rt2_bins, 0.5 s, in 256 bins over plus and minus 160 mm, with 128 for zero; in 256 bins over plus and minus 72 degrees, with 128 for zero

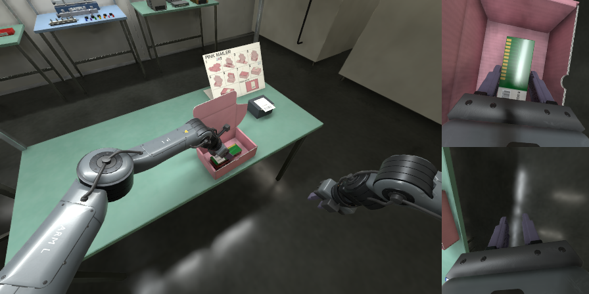R 485 -291 143, 22 7 -97, -54 -82 -18, 30. L 716 50 46, 34 -37 -87, -74 -68 0, 57. Base. Head 8 52. Camera 234 10 711, 61 8 -79, 14 -99 0

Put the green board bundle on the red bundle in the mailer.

0 128 128 128 128 128 128 175 129 126 123 128 127 128 115 128 128 128 128 128
